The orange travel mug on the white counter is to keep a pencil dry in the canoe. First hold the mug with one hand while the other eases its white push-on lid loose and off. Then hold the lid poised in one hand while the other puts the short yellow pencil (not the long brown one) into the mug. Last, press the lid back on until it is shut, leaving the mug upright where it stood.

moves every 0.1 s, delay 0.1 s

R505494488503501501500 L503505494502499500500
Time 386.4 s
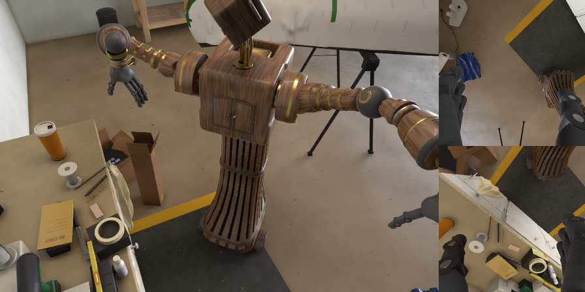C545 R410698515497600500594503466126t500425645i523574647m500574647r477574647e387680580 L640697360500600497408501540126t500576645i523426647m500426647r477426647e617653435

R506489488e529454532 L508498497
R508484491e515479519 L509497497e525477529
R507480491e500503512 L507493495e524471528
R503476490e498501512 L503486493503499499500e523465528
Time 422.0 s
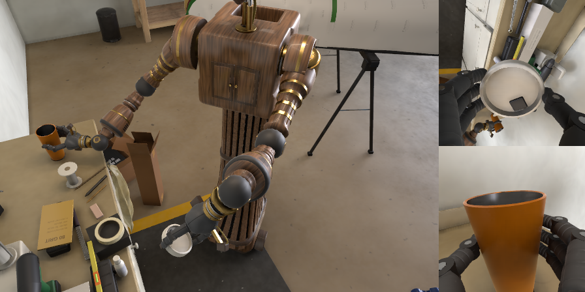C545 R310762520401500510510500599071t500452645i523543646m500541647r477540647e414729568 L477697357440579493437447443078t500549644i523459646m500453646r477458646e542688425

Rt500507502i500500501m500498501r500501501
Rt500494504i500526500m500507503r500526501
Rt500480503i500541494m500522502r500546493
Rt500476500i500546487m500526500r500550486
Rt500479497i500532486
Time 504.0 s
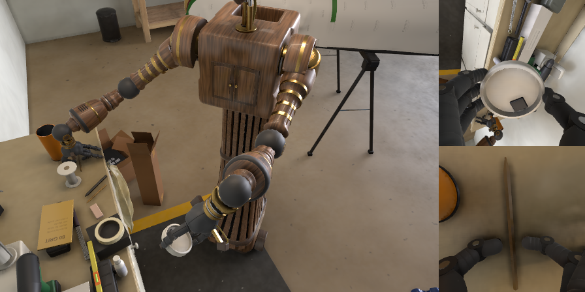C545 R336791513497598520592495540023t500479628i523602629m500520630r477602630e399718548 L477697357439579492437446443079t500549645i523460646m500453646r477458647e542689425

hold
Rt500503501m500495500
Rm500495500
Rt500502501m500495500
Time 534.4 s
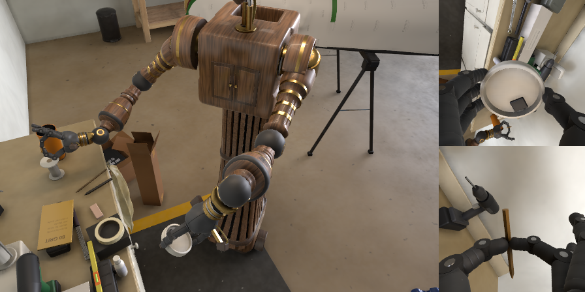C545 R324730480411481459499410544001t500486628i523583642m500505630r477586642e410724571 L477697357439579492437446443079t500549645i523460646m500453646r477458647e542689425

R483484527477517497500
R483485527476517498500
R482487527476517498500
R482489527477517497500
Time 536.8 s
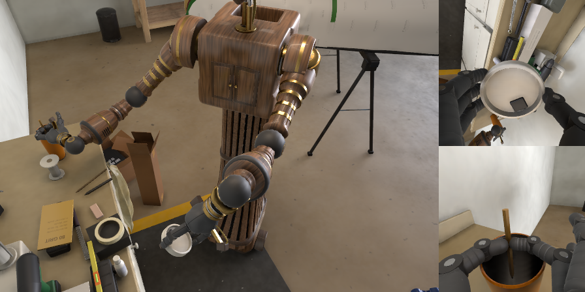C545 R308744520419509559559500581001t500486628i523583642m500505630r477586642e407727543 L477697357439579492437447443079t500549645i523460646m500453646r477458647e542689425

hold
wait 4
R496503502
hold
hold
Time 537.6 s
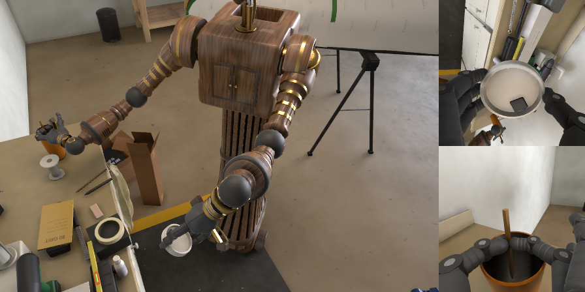C545 R308744520419509558559500581001t500486628i523583642m500505630r477586642e407727543 L477697357439579492437447443079t500549645i523460646m500453646r477458647e542689425

Rr500505497
Rt500501500m500498499r500502499
Rt500499500m500501500r500499500
Rt500498500m500502500r500498501
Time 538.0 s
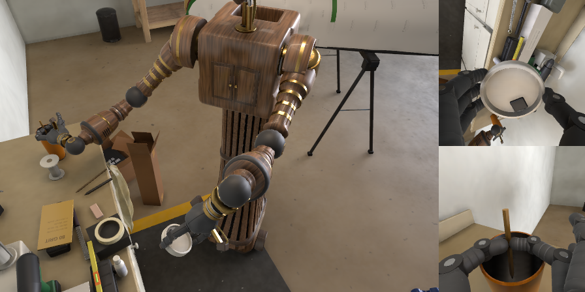C545 R308744520419509558559500581001t500486628i523583642m500505630r477587641e407727543 L477697357439579492437446443079t500549645i523460646m500453646r477458647e542689425

Rt500496500m500503500
Rt500494500i500504498m500509500r500504498
Rt500496500i500511494m500510500r500510494
Rt500499500i500512492r500511492
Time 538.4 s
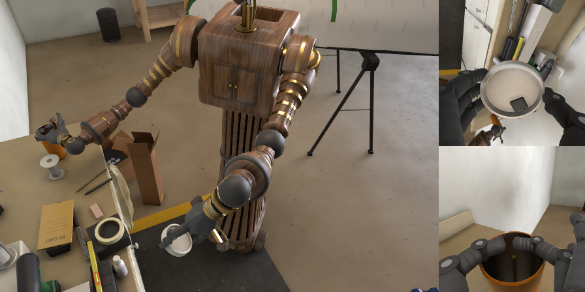C545 R308744520419509558559500581013t500481628i523587640m500512630r477590639e407727543 L477697357439579492437446443079t500549645i523460646m500453646r477458647e542689425

Ri500512491r500507495
Ri500510492r500504497
Ri500506496r500504497
R498501500i500503498r500504496
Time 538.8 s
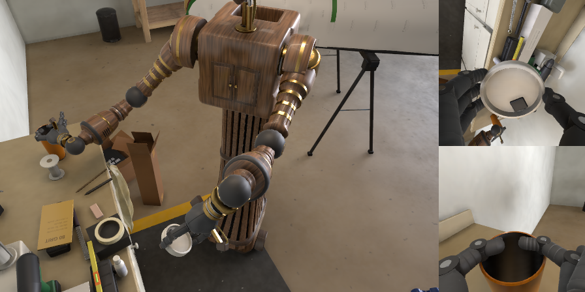C545 R308744520419509558559500581017t500482628i523599632m500516630r477597634e407727543 L477697357439579492437446443079t500549645i523460646m500453646r477458647e542689425

R502498497i500502498r500504496
R508495492
R514492486r500502498
R519493479500499500500
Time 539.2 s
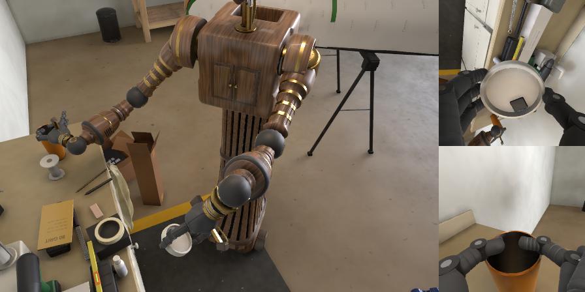C545 R312742517419509558559500581017t500482628i523602629m500516630r477597634e408728543 L477697357439579492437446443079t500549645i523460646m500453646r477458647e542689425

R523498472499498499500
R525509467498497498500r500504497
R523520464498496497500
R521530463497496496500r500505496
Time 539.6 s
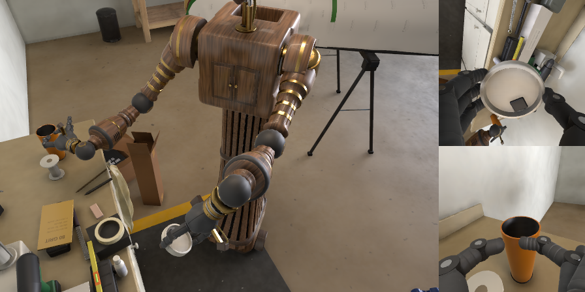C545 R324742504417513554554499584017t500482628i523602629m500516630r477596635e414732539 L477697357439579492437446443079t500549645i523460646m500453646r477458647e542689425

R520537463497496495500r500504496
R518542466497496495500r500504497
R515544470498497495500
R511543478499498496500
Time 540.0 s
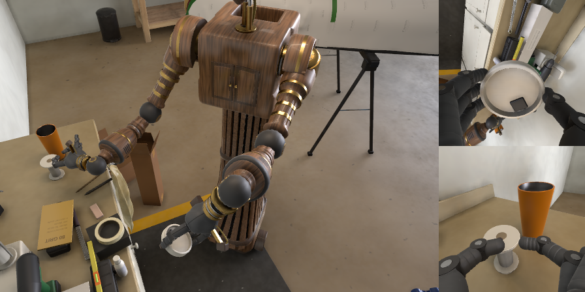C545 R334757487414522546547500588017t500482628i523602629m500516630r477600631e424737528 L477697357439579492437447443079t500549645i523460646m500453646r477458647e542689425

R507541486500498496500
R501536494
R497530501
R496523505
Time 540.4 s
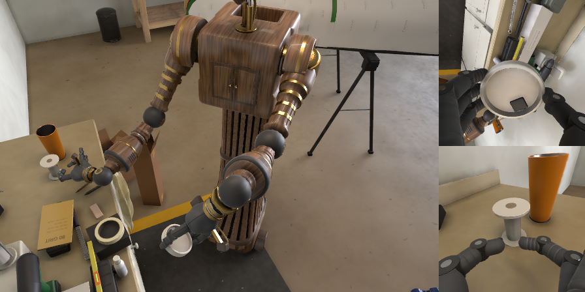C545 R338768480413526542544501590017t500482628i523602629m500516630r477602629e429738520 L477697357439579492437447443079t500549645i523460646m500453646r477458647e542689425

hold
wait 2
Rt500500501
R496513504t500496505i500498502m500505504r500497502
Rt500481514i500490508m500520514r500489508
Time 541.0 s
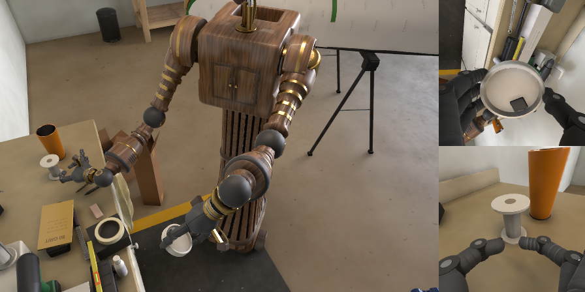C545 R338769481413526542544501590017t500482629i523602629m500516630r477602629e429738520 L477697357439579492437447443079t500549645i523460646m500453646r477458647e542689425

Rt500460518i500480514m500541517r500480513
Rt500451512i500475515m500545512r500477514
Rt500460503m500537502r500482510
Rt500476497i500489505
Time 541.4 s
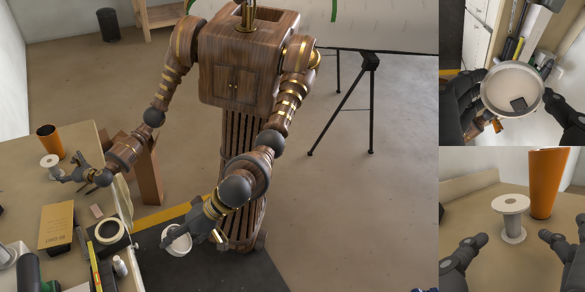C545 R338770481413526542544500590101t500441648i523581643m500560649r477581643e429738520 L477697357439579492437447443079t500549645i523460646m500453646r477458647e542689425

Rm500509498
hold
Rt500501499i500496500m500498499r500496500
R495515505t500510500i500488500m500489500r500488500
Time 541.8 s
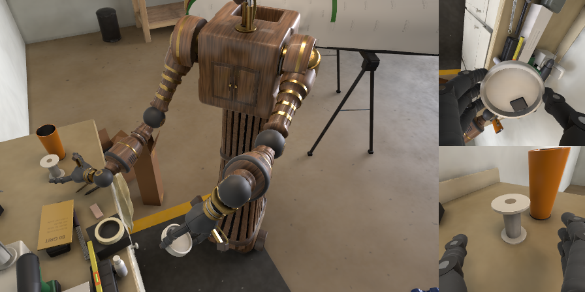C545 R338770481413526542544500590126t500426645i523574646m500573647r477574647e429738520 L477697357439579492437447443079t500549645i523460646m500453646r477458647e542689425

R492518507503501499500t500512500i500488500m500488500r500488500
R489522509t500511500i500488500m500488500r500489500
R486527512503501498500t500507500i500488500m500489500r500489500
R483530514503500498500t500505500i500488500m500489500r500489500
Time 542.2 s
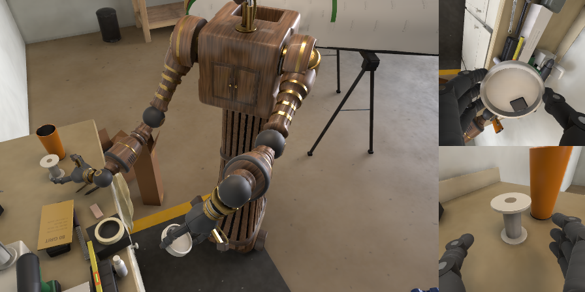C545 R335772482413526542543500590103t500438645i523559647m500559647r477560647e428737520 L477697357439579492437447443079t500549645i523460646m500453646r477458647e542689425

R481532517t500505500i500488500m500488500r500489500
R480531518504501498500t500506499i500488500m500489500r500489500
R480528519505502498500t500508499i500489500m500489500r500489500
R481526520t500509499i500495500m500495500r500496500
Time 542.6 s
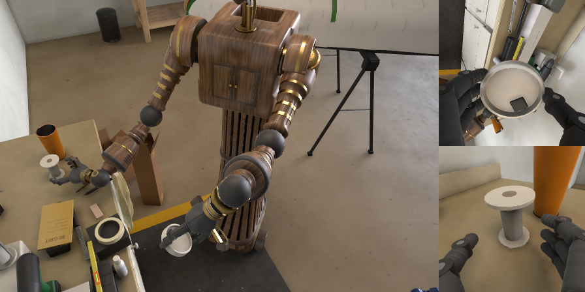C545 R330777485412526539541501591086t500443646i523546647m500547647r477548647e426736520 L477697357439579492437447443079t500549645i523460646m500453646r477458647e542689425

R481525520t500510500i500496500m500495500r500495500
R481524521t500510500i500498500r500496500
R481525523t500500501m500499500r500499500
R483526523506503497500t500503500i500496500m500496500r500497500
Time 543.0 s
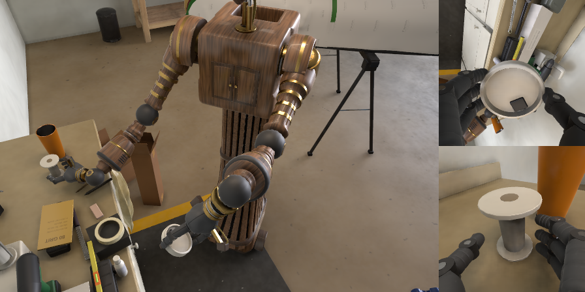C545 R322779488412526539540501591068t500454645i523540647m500539647r477540647e421732518 L477697357439579492437447443079t500549645i523460646m500453646r477458647e542689425

R484526523506504497500t500504500i500499500m500499500r500499500
R487526522t500504500
R490526521t500504500i500501500m500501500
Ri500499500m500499500r500498500
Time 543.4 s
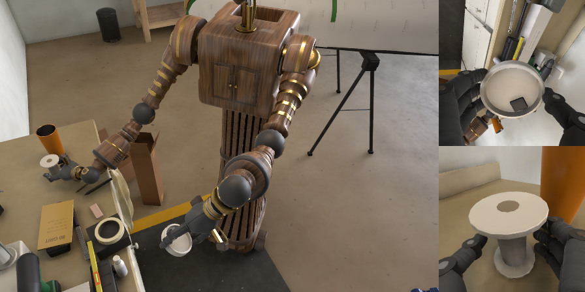C545 R318779490412526539540501591064t500456645i523538647m500538647r477539647e419731517 L477697357439579492437447443079t500549645i523460646m500453646r477458647e542689425

Rt500501500i500501500m500501500r500499500
Rt500502500
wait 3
R496526518
R496527518
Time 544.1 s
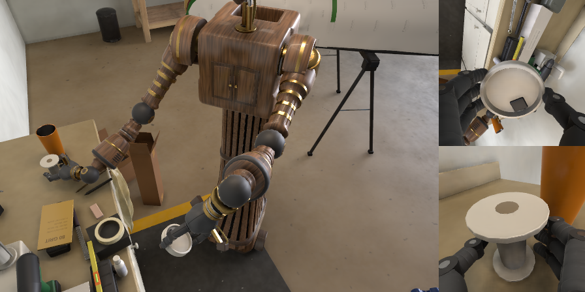C545 R317779491412527539540500591062t500459645i523539647m500539647r477539647e419730517 L477697357439579492437447443079t500549645i523460646m500453646r477458647e542689425

hold
R496526517506504497500
hold
hold
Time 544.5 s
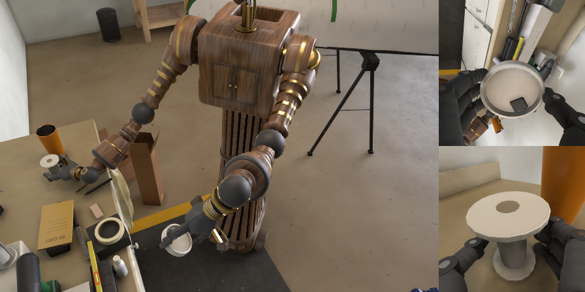C545 R317779490412527539540500591062t500459645i523539647m500539647r477539647e419730517 L477697357439579492437447443079t500549645i523460646m500453646r477458647e542689425

Rt500505500i500495500m500495500r500495500
hold
Rt500505500i500495500m500495500r500495500
Rt500505500i500495500m500495500r500495500
Rt500505500i500495500m500495500r500494500
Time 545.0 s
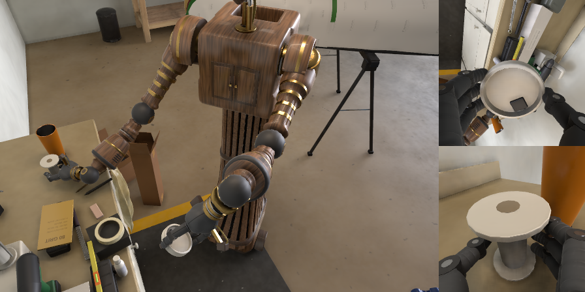C545 R317780490412527539540500591053t500463645i523534647m500534647r477534647e418730517 L477697357439579492437447443079t500549645i523460646m500453646r477458647e542689425

Rt500506500i500495500m500495500r500494500
Rt500506500i500495500m500495500r500494500
Rt500506500i500495500m500494500r500494500
Rt500506500i500495500m500494500r500494500
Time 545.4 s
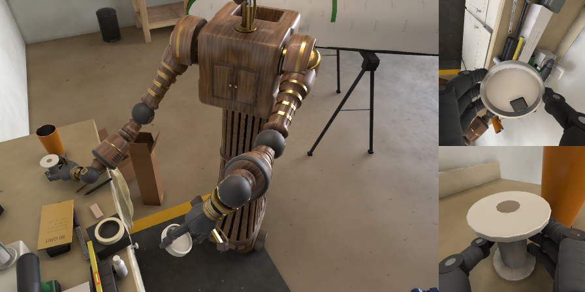C545 R317780490412527539540500591041t500469646i523528647m500528647r477527647e419730517 L477697357439579492437447443079t500549645i523460646m500453646r477458647e542689425

Rt500506500i500495500m500494500r500494500
Rt500501499i500495500m500494500r500499499
Ri500495500m500499500
Ri500495500
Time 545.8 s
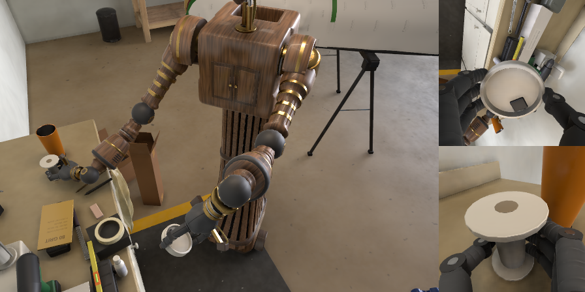C545 R317780490412527539540500591034t500471646i523522647m500523647r477525647e419730517 L477697357439579492437447443079t500549645i523460646m500453646r477458647e542689425

Ri500495500
Ri500499500m500498499
Rt500505499i500499499m500496499r500498500
Rt500509497i500497498m500494498r500496499
Rt500512497i500495498m500493498r500494499
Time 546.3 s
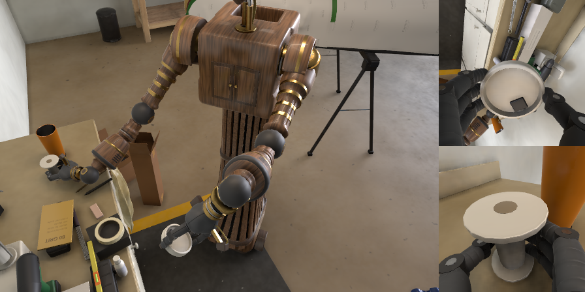C545 R317780490412527539540500591034t500471645i523520647m500523647r477525646e419730517 L477697357439579492437447443079t500549645i523460646m500453646r477458647e542689425

hold
Ri500495499
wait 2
R496525518
R496523518
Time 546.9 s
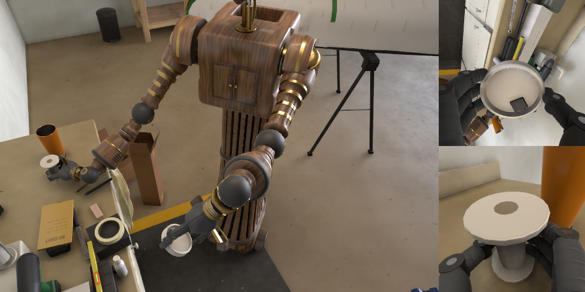C545 R317779490412527539541500591032t500472645i523519646m500522646r477524646e418730517 L477697357439579492437447443079t500549645i523460646m500453646r477458647e542689425

R497521516
R499518514505503498500
R503515510
R509515506
